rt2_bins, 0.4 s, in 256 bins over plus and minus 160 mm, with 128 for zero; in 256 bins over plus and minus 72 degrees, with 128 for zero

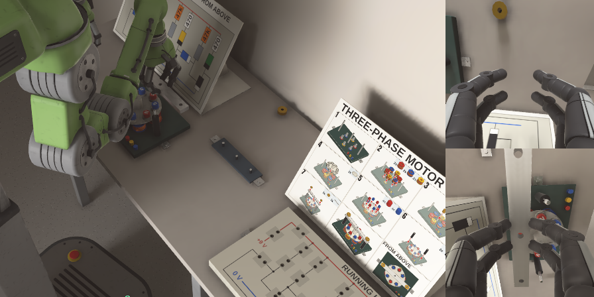R 458 -56 932, 1 -1 -100, -97 25 -1, 22, tips 18 -18 145, 18 20 146, -18 20 146, -18 -18 146. L 481 278 891, 0 0 -100, 13 99 0, 36, tips 18 26 147, 18 -26 147, -18 -26 147, -18 26 147. Base. Camera -352 -910 2005, 52 41 -75, 62 -78 0

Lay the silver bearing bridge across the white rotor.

0 107 172 119 128 128 129 241 128 128 128 128 128 128 128 128 128 128 128 128 128 128 128 128 128 128 182 128 128 128 128 128 128 128 128 128 128 128 128 128 128 128
